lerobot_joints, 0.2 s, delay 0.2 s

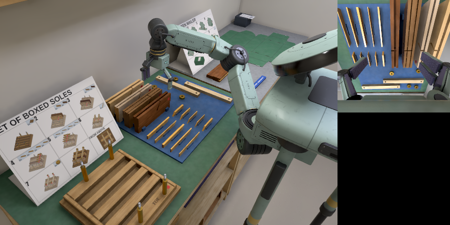R joints 49 120 -68 88 -59 110 -40, 686 25 199, 0 0 -100, 100 0 0, 120. Torso joints 596. Base. Camera 93 778 831, 44 -63 -64, -80 -59 3
{"j1.pos": 49.4, "j2.pos": 119.7, "j3.pos": -67.9, "j4.pos": 88.2, "j5.pos": -59.0, "j6.pos": 110.0, "j7.pos": -39.6, "grip.pos": 100, "t1.pos": 595.7, "forward.pos": 0.0, "left.pos": 0.0, "turn_left.pos": 0.0}

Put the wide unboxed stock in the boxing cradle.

{"j1.pos": 47.7, "j2.pos": 119.2, "j3.pos": -69.4, "j4.pos": 86.9, "j5.pos": -60.1, "j6.pos": 109.4, "j7.pos": -40.0, "grip.pos": 67, "t1.pos": 595.7, "forward.pos": 0.4, "left.pos": -0.1, "turn_left.pos": 0.0}
